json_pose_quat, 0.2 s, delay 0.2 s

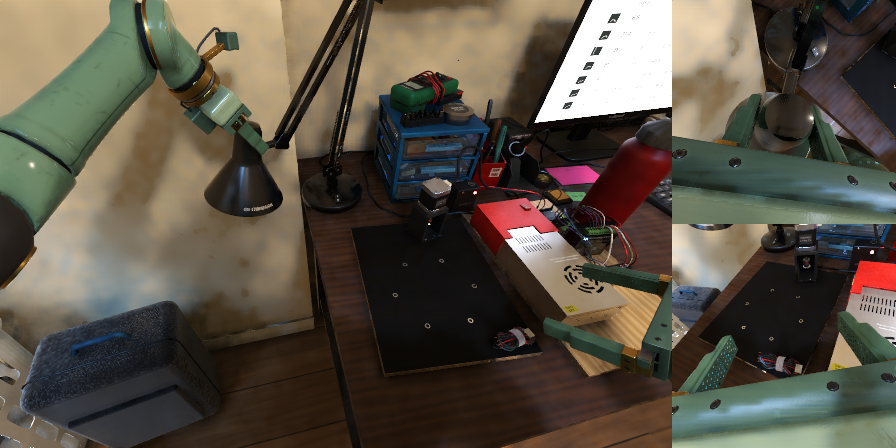R 352 -370 144, 80 40 -45, 48 -88 6, 110. L 734 18 213, 27 -44 -86, -87 -50 -2, 49. Camera 209 -19 488, 70 -16 -69, -22 -97 0
{"right": {"position": [0.352, -0.370, 0.144], "rotation": [0.104, -0.821, -0.226, -0.514], "gripper": 0.110}, "left": {"position": [0.734, 0.018, 0.213], "rotation": [0.125, 0.833, -0.485, 0.234], "gripper": 0.049}}

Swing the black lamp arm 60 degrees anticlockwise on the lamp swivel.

{"left": {"position": [0.722, 0.012, 0.214], "rotation": [0.116, 0.851, -0.454, 0.238], "gripper": 0.045}}
